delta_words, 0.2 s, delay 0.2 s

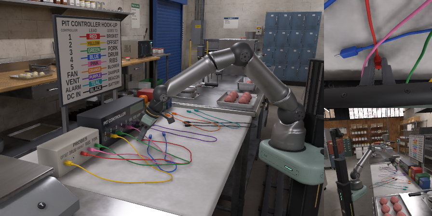R -88 460 1202, -41 91 12, -27 0 -96, 12. Camera 478, 0 26 97, 100 -1 0

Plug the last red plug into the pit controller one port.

R up 25 tipnear 1 close 12
